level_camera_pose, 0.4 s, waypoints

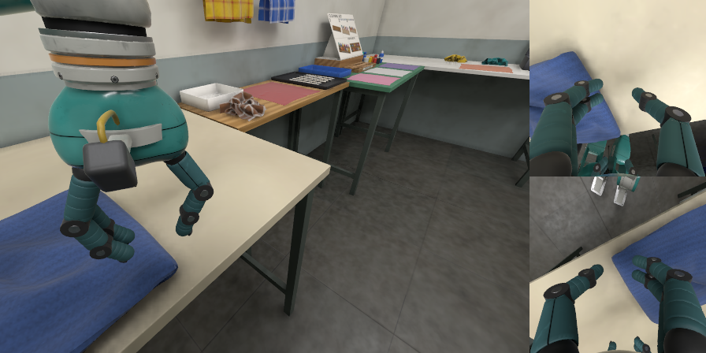R -117 180 152, -7 99 -7, -89 -10 -44, 40, tips 0 -29 146, 12 28 147, -12 28 147. L -211 176 327, -6 100 -2, 90 6 44, 40, tips 0 29 146, 12 -28 147, -12 -28 147. Base. Head 0 35. Camera 1059, 0 58 81, 100 0 0
R471545288493599493411490456040t500500500i500500500m500500500 L447544332494600498590506544040t500500500i500500500m500500500 B500500500 E500500

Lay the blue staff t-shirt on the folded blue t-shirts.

R465548290483597482436475427043t500498500i500503500m500502500 L424548326485597483564523573043t500502500i500498500m500498500
